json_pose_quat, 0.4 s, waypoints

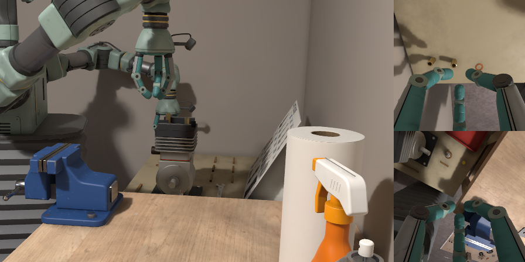R 399 -214 349, 0 0 -100, -25 -97 0, 16, tips 0 -16 147, 14 9 147, -14 8 146. L 498 423 97, 0 0 -100, 25 -97 0, 24, tips 0 20 146, 18 -10 147, -17 -10 146. Base. Camera 314 -1334 494, 16 97 -21, 99 -16 3
{"right": {"position": [0.399, -0.214, 0.349], "rotation": [0.001, -0.992, 0.128, 0.002], "gripper": 0.016, "thumb": [0.000, -0.016, 0.147], "index": [0.014, 0.009, 0.147], "middle": [-0.014, 0.008, 0.146]}, "left": {"position": [0.498, 0.423, 0.097], "rotation": [0.001, -0.992, -0.127, 0.001], "gripper": 0.024, "thumb": [0.000, 0.020, 0.146], "index": [0.018, -0.010, 0.147], "middle": [-0.017, -0.010, 0.146]}, "base": [0.000, 0.000, 0.000]}

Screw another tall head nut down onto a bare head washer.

{"right": {"rotation": [0.002, -0.992, 0.128, 0.002]}, "left": {"position": [0.499, 0.440, 0.056], "rotation": [0.002, -0.992, -0.129, -0.001], "index": [0.017, -0.010, 0.147]}}
